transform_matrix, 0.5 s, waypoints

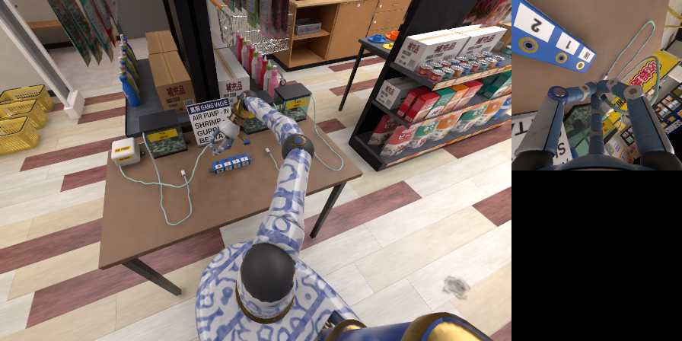R 564 -218 896, 12 67 -73, 18 71 68, 7, tips 0 -9 144, 10 2 144, -13 7 146. Camera -4 97 1517, 46 -45 -77, -70 -72 0
matrix: -0.977 0.175 0.118 0.564 0.209 0.714 0.668 -0.218 0.033 0.678 -0.735 0.896; gripper: 0.007; thumb: 0.000 -0.009 0.144; index: 0.010 0.002 0.144; middle: -0.013 0.007 0.146

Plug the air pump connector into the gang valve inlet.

matrix: -0.976 0.185 0.116 0.564 0.214 0.713 0.668 -0.219 0.041 0.676 -0.735 0.887; gripper: 0.000; thumb: 0.000 -0.004 0.142; index: -0.010 0.000 0.133; middle: 0.007 -0.002 0.133
